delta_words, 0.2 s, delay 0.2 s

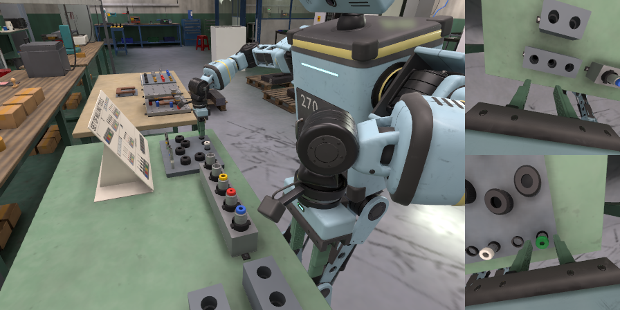R -144 515 1170, 0 100 0, -32 0 95, 43. L 122 355 309, 0 100 0, -31 0 95, 46. Base. Camera 1413, 0 48 88, 100 -1 0

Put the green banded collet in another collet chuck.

R right 0 tipaway 0 close 40 L right 0 tipaway 0 B500500500
